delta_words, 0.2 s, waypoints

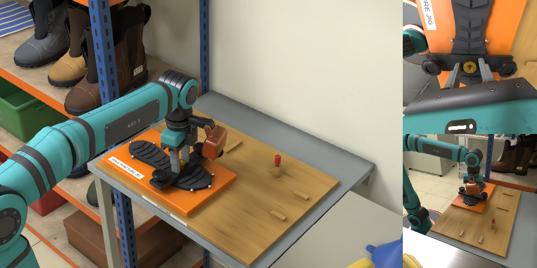R -63 911 1143, 0 100 0, 46 0 89, 40. Camera 981, -1 58 81, 100 1 0

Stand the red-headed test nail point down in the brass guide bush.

R up 14 tipaway 0
